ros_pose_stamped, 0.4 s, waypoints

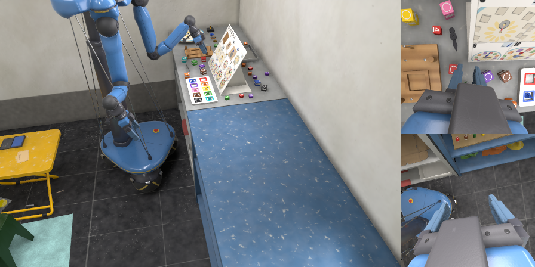R 259 -464 773, 40 16 -90, 38 -93 0, 94. L 445 336 877, 39 9 -92, 20 -98 -2, 27. Base. Camera 972 -1713 1884, -21 74 -63, 97 24 -4
right_pose: {position: {x: 0.2586, y: -0.4636, z: 0.7732}, orientation: {x: -0.957, y: -0.187, z: -0.220, w: 0.042}}
right_gripper: {position: 0.0940}
left_pose: {position: {x: 0.4450, y: 0.3358, z: 0.8775}, orientation: {x: -0.974, y: -0.095, z: -0.203, w: 0.028}}
left_gripper: {position: 0.0273}
base: {forward: 0.0000, left: 0.0000, turn_left: 0.000}

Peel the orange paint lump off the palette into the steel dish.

right_pose: {position: {x: 0.2588, y: -0.4635, z: 0.7733}, orientation: {x: -0.957, y: -0.187, z: -0.220, w: 0.043}}
left_pose: {position: {x: 0.4741, y: 0.1900, z: 0.8584}, orientation: {x: -0.980, y: -0.097, z: -0.175, w: 0.013}}
